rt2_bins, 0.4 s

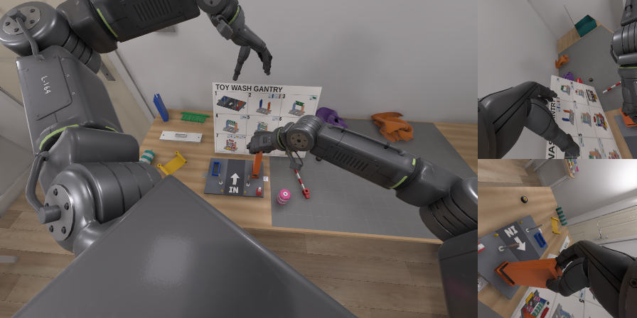R 421 181 167, 36 21 -91, -52 86 -1, 17, tips 13 23 104, 19 53 105, 6 53 105, -9 35 47, -18 35 43. L 501 279 373, 0 0 -100, -82 57 0, 81, tips 13 10 103, 18 -89 104, 3 -90 105, -11 -90 102, -24 -88 86. Base. Head 36 56. Camera 111 43 619, 45 32 -83, 58 -81 0

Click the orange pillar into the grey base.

0 128 128 121 128 128 128 249 128 128 128 128 128 128 128 128 128 128 128 128 128 128 128 128 128 128 128 128 128 0 128 128 128 128 128 128 128 128 128 128 128 128 128 128 128 128 128 128 128 128
